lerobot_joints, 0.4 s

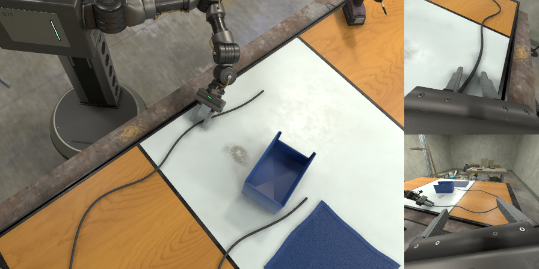R joints 83 37 -53 143 -51 -29 -71, 442 -11 364, 46 87 -17, 88 -42 21, 110. L joints 102 126 -119 107 -34 28 -131, 283 592 45, 73 -39 -57, -47 -88 0, 40. Torso joints 653. Camera 955 630 1312, -44 -1 -90, -11 99 4
{"right_j1.pos": 82.7, "right_j2.pos": 37.5, "right_j3.pos": -53.3, "right_j4.pos": 143.0, "right_j5.pos": -50.6, "right_j6.pos": -28.9, "right_j7.pos": -70.8, "right_grip.pos": 100, "left_j1.pos": 101.6, "left_j2.pos": 126.2, "left_j3.pos": -118.7, "left_j4.pos": 107.5, "left_j5.pos": -34.0, "left_j6.pos": 27.8, "left_j7.pos": -130.9, "left_grip.pos": 37, "t1.pos": 653.0}

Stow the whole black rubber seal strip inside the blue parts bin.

{"right_j1.pos": 82.8, "right_j2.pos": 37.5, "right_j3.pos": -53.3, "right_j4.pos": 143.0, "right_j5.pos": -50.6, "right_j6.pos": -28.9, "right_j7.pos": -70.8, "right_grip.pos": 100, "left_j1.pos": 101.6, "left_j2.pos": 126.2, "left_j3.pos": -118.7, "left_j4.pos": 107.5, "left_j5.pos": -34.0, "left_j6.pos": 27.7, "left_j7.pos": -130.9, "left_grip.pos": 0, "t1.pos": 653.0}
